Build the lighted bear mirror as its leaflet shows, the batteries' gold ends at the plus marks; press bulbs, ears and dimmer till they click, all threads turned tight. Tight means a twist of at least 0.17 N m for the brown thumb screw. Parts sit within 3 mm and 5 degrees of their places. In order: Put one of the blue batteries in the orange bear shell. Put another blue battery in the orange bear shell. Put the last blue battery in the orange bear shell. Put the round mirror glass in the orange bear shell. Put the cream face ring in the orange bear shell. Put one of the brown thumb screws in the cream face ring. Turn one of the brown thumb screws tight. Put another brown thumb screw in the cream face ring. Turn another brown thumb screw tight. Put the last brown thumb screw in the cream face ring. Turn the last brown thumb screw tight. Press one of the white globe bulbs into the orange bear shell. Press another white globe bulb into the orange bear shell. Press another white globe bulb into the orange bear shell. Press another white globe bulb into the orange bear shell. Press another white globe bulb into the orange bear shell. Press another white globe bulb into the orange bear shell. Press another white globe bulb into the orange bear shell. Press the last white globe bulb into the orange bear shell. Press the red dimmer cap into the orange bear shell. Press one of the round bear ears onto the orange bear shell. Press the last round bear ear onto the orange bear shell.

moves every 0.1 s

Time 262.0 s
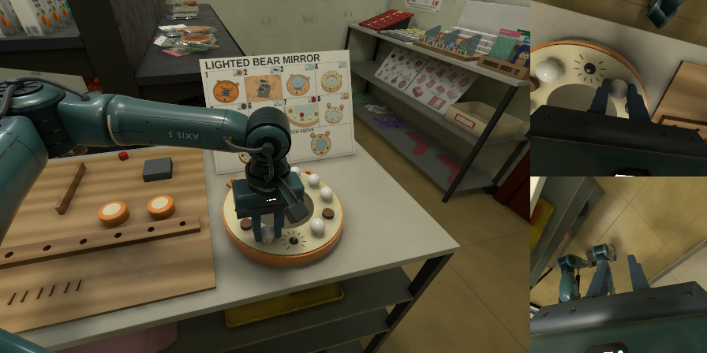C539 R597576274500600500594500465030e634532209 L502599328500600499403500476028e427538325 E517539

hold
L500499500
L500502500500500500513
hold
L499501500
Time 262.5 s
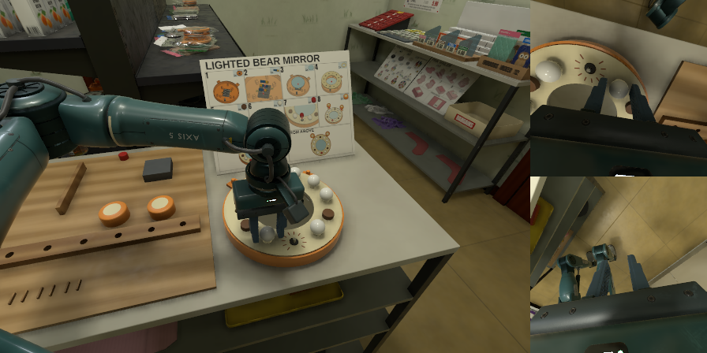C539 R597576274500600500594500465030e634532209 L502599329501600499403500476041e427538325 E517539

hold
L499498500
L500487500
L497476500
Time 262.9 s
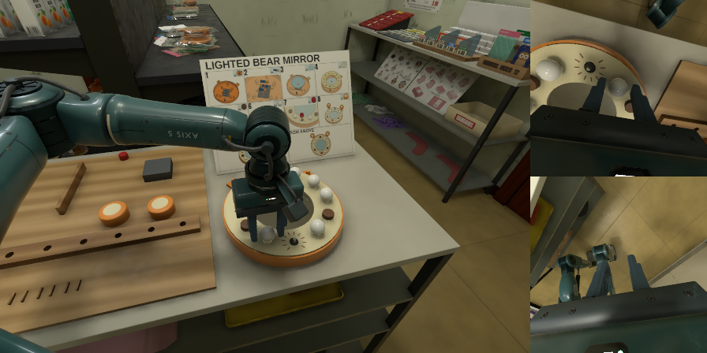C539 R597576274500600500594500465030e634532209 L502597328500600499403500476041e427537325 E517539

L480477498
L460486497500500500503
L446493496
L440498495
